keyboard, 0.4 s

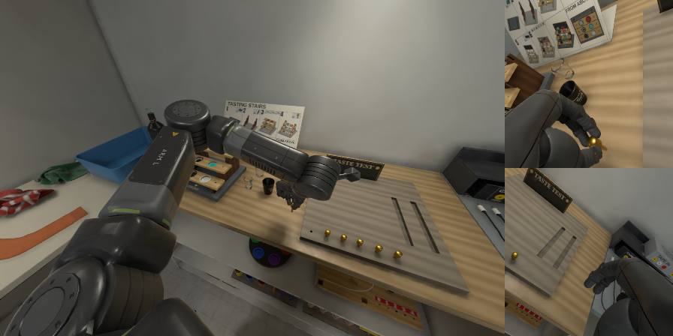R 472 278 38, 3 100 8, 37 -9 92, 72, tips 15 3 125, 24 90 126, 6 90 125, -10 40 66, -21 39 59. L 118 414 363, 1 100 0, 20 0 -98, 6, tips 15 -38 124, 23 -59 126, 6 -57 125, -10 -41 58, -21 -40 53. Base. Head 37 34. Camera 511, -2 59 80, 100 3 0

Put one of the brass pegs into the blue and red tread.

L> a70 r14 w61 q5 x6 ring -1 -1 -1 little -1 -1 -1
